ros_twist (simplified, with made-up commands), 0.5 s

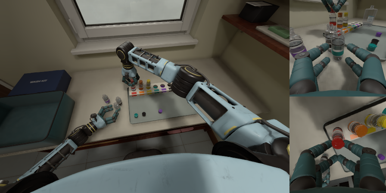R 558 17 127, 0 0 -100, -34 -94 0, 17, tips 19 -16 130, 19 17 130, -19 5 126, -19 -5 126. L 418 149 42, 66 -73 -16, -74 -67 0, 37, tips 18 27 131, 19 -26 131, -19 -26 131, -19 26 131. Base. Head -8 56. Camera 124 -8 603, 55 -8 -83, -14 -99 0

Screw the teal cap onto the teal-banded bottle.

right_twist: {linear: {x: 0.001, y: 0.000, z: -0.018}, angular: {x: -0.01, y: 0.00, z: 0.00}}
right_gripper: {position: 0.003}
right_thumb: {thumb_x: -0.001, thumb_y: -0.002, thumb_z: 0.003}
right_index: {index_x: 0.000, index_y: -0.002, index_z: -0.002}
right_middle: {middle_x: 0.000, middle_y: 0.000, middle_z: 0.000}
right_ring: {ring_x: 0.000, ring_y: 0.000, ring_z: 0.000}
left_twist: {linear: {x: 0.017, y: -0.019, z: -0.004}, angular: {x: 0.00, y: 0.00, z: 0.02}}
left_gripper: {position: 0.040}
left_thumb: {thumb_x: 0.000, thumb_y: 0.001, thumb_z: 0.000}
left_index: {index_x: 0.000, index_y: -0.003, index_z: -0.001}
left_middle: {middle_x: 0.000, middle_y: -0.003, middle_z: -0.001}
left_ring: {ring_x: 0.000, ring_y: 0.005, ring_z: 0.000}
cmd_vel: {linear: {x: 0.000, y: 0.000}, angular: {z: 0.000}}
head: {pan: 0.00, tilt: 0.00}
